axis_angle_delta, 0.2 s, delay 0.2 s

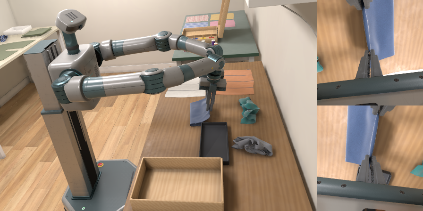R 734 -80 76, -16 1 -99, 99 2 -16, 7. L 734 46 76, -16 0 -99, -99 -1 16, 4. Base. Camera 711 -1421 895, -15 85 -50, 99 10 -13

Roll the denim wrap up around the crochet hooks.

right position: 0.9 0.0 -2.0; rotation: -0.43 0.90 0.01 0.6; gripper: 0.5
left position: 0.9 0.1 -2.1; rotation: 0.76 0.65 0.05 0.5; gripper: 0.0
base: 0.0 0.0 0.0
